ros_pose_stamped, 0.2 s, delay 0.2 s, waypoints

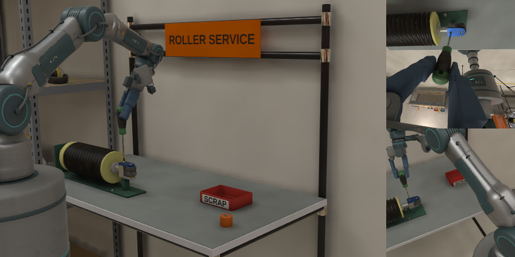R 650 7 290, -38 26 -89, -65 -76 6, 32. Base. Camera -959 -972 573, 90 40 -18, 40 -92 -2
pose: {position: {x: 0.6500, y: 0.0072, z: 0.2898}, orientation: {x: -0.909, y: 0.341, z: 0.231, w: 0.057}}
gripper: {position: 0.0322}
base: {forward: 0.0000, left: 0.0000, turn_left: 0.000}

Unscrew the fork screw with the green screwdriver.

pose: {position: {x: 0.6494, y: 0.0038, z: 0.2866}, orientation: {x: -0.946, y: 0.227, z: 0.229, w: 0.028}}
gripper: {position: 0.0000}
base: {forward: 0.0005, left: 0.0001, turn_left: 0.000}
